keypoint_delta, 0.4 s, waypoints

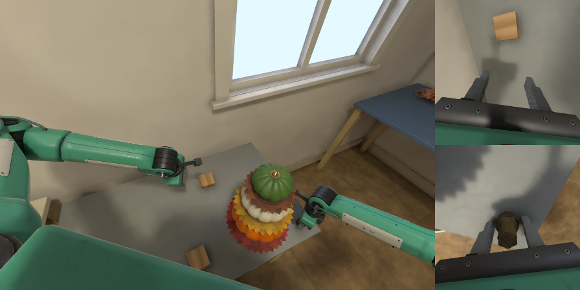R 363 772 280, 0 100 0, 62 0 79, 48. L -146 616 411, 8 93 36, -1 36 -93, 61. Base. Camera 791, 0 72 69, 100 0 0

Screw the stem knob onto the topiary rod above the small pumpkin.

R500495501511500513490500486 L500500500 B500500500
